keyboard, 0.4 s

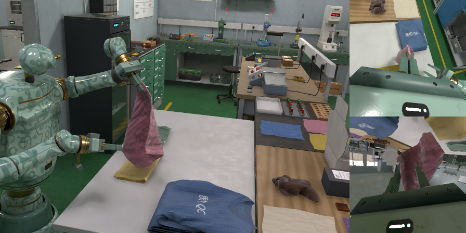R -200 570 1203, 81 29 52, -59 37 72, 40. L -115 367 1341, 58 71 -41, -56 -2 -83, 3. Base. Camera 1599, 2 34 94, 100 -5 0

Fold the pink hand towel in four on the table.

R> d5 f1 s14 k2 q1 l2 L> a7 r1 s13 e7 x3
